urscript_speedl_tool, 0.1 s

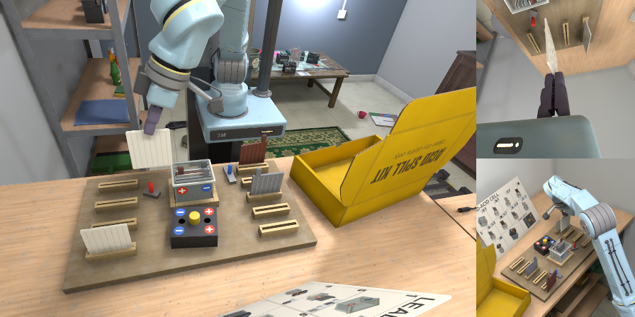R -132 270 403, -36 93 -11, 25 -2 -97, 2. Camera 513, 5 63 77, 100 -8 0

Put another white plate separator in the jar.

speedl(in_tool([0.179, -0.082, -0.062, 0.00, 0.00, 0.00]), a=5)
rq_move(255)
